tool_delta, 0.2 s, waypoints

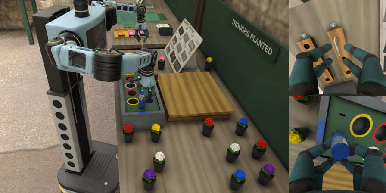R 23 701 968, -1 100 2, -39 -3 92, 22, tips 19 -16 129, 19 22 130, -19 5 130, -19 -5 130. L -4 713 1700, 7 100 1, 98 -7 -19, 24, tips 18 20 131, 19 -20 131, -19 -20 131, -19 20 131. Base. Camera 862, 1 59 81, 100 -2 0

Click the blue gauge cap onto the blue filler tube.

R501499501500499500485t500521491i500466484m500471479r500529479 L500501500500500500499t500500500i500500500m500500500r500500500 B500500500
